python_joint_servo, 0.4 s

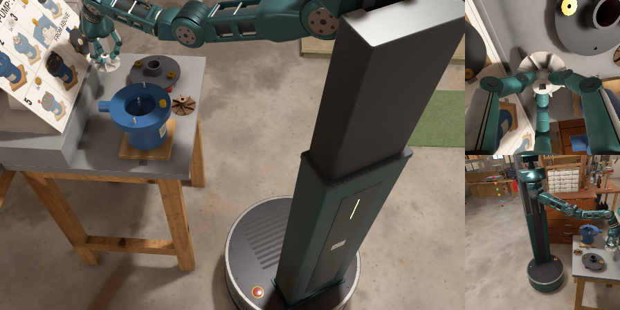R joints -43 61 37 -17 -63 -153, 569 422 154, 0 0 -100, -95 -32 0, 21, tips 0 -19 151, 16 9 152, -16 9 152. Torso joints 677. Base. Camera -533 507 1050, 54 -25 -81, -42 -91 0
arm.servo_j([-0.756, 1.073, 0.654, -0.301, -1.094, -2.663])
arm.gripper.move(0.021)
arm.move_thumb(0.000, -0.019, 0.151)
arm.move_index(0.016, 0.009, 0.152)
arm.move_middle(-0.016, 0.009, 0.152)
torso.move(0.677)
base.move(0.000, 0.000, 0.000)

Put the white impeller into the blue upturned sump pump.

arm.servo_j([-0.755, 1.072, 0.642, -0.302, -1.084, -2.660])
arm.gripper.move(0.006)
arm.move_thumb(0.000, -0.008, 0.146)
arm.move_index(0.001, 0.001, 0.143)
arm.move_middle(-0.001, 0.001, 0.143)
torso.move(0.714)
